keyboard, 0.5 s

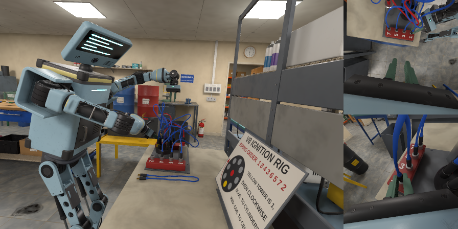R -77 371 1171, 70 57 43, 52 0 -85, 13. L 12 105 1337, -3 96 -26, -99 1 14, 21. Base. Camera 455, 1 16 99, 100 -5 0

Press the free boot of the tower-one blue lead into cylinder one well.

R> r1 z15
